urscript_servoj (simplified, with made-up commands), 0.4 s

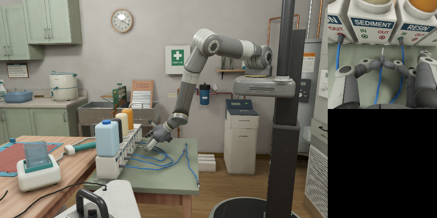R joints -61 74 -24 107 35 -36 119, 604 284 774, 71 6 -70, 20 -97 12, 5, tips 0 -17 158, 30 104 173, 0 12 161, -30 93 177. Torso joints 873. Camera -16 1428 1276, 40 -89 -21, -92 -40 -2
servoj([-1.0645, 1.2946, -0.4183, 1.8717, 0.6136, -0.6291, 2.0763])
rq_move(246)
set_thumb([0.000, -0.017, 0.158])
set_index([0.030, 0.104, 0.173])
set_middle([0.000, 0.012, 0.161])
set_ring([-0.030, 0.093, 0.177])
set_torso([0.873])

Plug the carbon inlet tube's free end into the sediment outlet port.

servoj([-1.0022, 1.2989, -0.4042, 1.8315, 0.5354, -0.6492, 2.0705])
rq_move(255)
set_thumb([0.000, -0.010, 0.154])
set_index([0.030, 0.107, 0.171])
set_middle([0.000, 0.000, 0.154])
set_ring([-0.030, 0.094, 0.177])
